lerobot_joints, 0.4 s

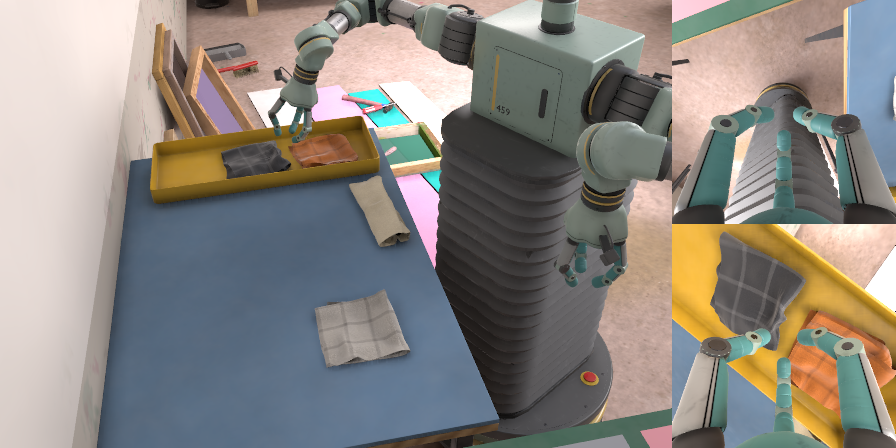R joints 106 103 -110 128 -139 93 25, 327 -526 79, 30 -17 -94, -85 40 -34, 36, tips 0 -26 146, 22 13 146, -23 13 146. L joints 117 72 -102 130 -114 117 5, 342 334 191, 0 0 -100, 97 -24 0, 27, tips 0 21 146, 18 -11 147, -19 -11 147. Torso joints 310. Base. Camera 1131 741 961, -46 -63 -62, -78 62 -5
{"right_j1.pos": 106.1, "right_j2.pos": 102.9, "right_j3.pos": -109.6, "right_j4.pos": 127.7, "right_j5.pos": -139.4, "right_j6.pos": 92.7, "right_j7.pos": 25.2, "right_grip.pos": 26, "right_thumb_x.pos": 0.0, "right_thumb_y.pos": -26.3, "right_thumb_z.pos": 146.4, "right_index_x.pos": 22.2, "right_index_y.pos": 13.3, "right_index_z.pos": 146.2, "right_middle_x.pos": -23.0, "right_middle_y.pos": 12.9, "right_middle_z.pos": 146.0, "left_j1.pos": 117.2, "left_j2.pos": 71.6, "left_j3.pos": -101.8, "left_j4.pos": 130.1, "left_j5.pos": -113.9, "left_j6.pos": 117.2, "left_j7.pos": 5.0, "left_grip.pos": 19, "left_thumb_x.pos": 0.0, "left_thumb_y.pos": 21.1, "left_thumb_z.pos": 146.5, "left_index_x.pos": 18.5, "left_index_y.pos": -10.9, "left_index_z.pos": 146.6, "left_middle_x.pos": -18.6, "left_middle_y.pos": -10.7, "left_middle_z.pos": 146.8, "t1.pos": 310.2, "forward.pos": 0.0, "left.pos": 0.0, "turn_left.pos": 0.0}

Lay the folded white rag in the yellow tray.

{"right_j1.pos": 106.5, "right_j2.pos": 101.2, "right_j3.pos": -105.1, "right_j4.pos": 129.1, "right_j5.pos": -138.8, "right_j6.pos": 98.5, "right_j7.pos": 24.4, "right_grip.pos": 26, "right_thumb_x.pos": 0.0, "right_thumb_y.pos": -26.1, "right_thumb_z.pos": 146.4, "right_index_x.pos": 22.0, "right_index_y.pos": 13.3, "right_index_z.pos": 146.3, "right_middle_x.pos": -23.4, "right_middle_y.pos": 13.6, "right_middle_z.pos": 146.0, "left_j1.pos": 117.2, "left_j2.pos": 71.6, "left_j3.pos": -101.8, "left_j4.pos": 130.2, "left_j5.pos": -113.9, "left_j6.pos": 117.3, "left_j7.pos": 5.0, "left_grip.pos": 19, "left_thumb_x.pos": 0.0, "left_thumb_y.pos": 21.4, "left_thumb_z.pos": 146.1, "left_index_x.pos": 18.7, "left_index_y.pos": -11.0, "left_index_z.pos": 146.3, "left_middle_x.pos": -18.3, "left_middle_y.pos": -11.0, "left_middle_z.pos": 146.5, "t1.pos": 310.2, "forward.pos": 0.0, "left.pos": -0.1, "turn_left.pos": 0.0}
